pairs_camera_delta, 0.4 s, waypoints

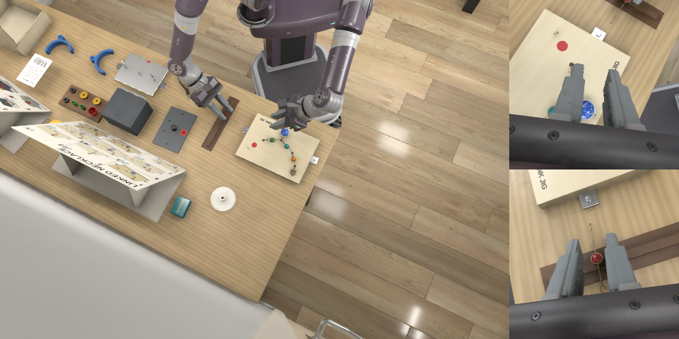R -98 -191 1401, 59 61 53, -59 77 -22, 27. L 66 -151 1313, -60 17 78, 12 -95 30, 25. Base. Camera 2109, -5 -30 -95

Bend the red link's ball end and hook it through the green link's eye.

R: position x=+1 y=+3 z=+12 rotation rx=+0.2 ry=-0.4 rz=+0.1 | L: position x=+0 y=+0 z=+0 | base forward=+0 left=+0 turn_left=+0.0
